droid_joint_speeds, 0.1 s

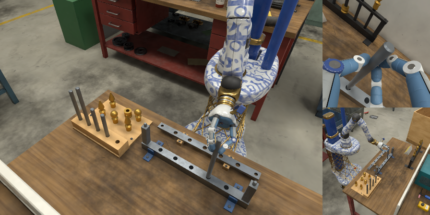R joints 0 28 16 130 8 -49 77, 629 131 189, 93 18 -33, 20 -98 3, 12, tips 0 -20 147, 9 6 144, -9 6 144. Torso joints 485. Base. Camera 1081 213 777, -61 -38 -69, -53 85 0

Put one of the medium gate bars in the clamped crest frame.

[-0.01, 0.06, 0.00, 0.01, 0.00, -0.07, 0.00, 1.00, 0.000, 0.000, 0.000, 0.000, 0.000, 0.000, 0.000, 0.000, 0.000, 0.000, 0.000, 0.000, 0.00]
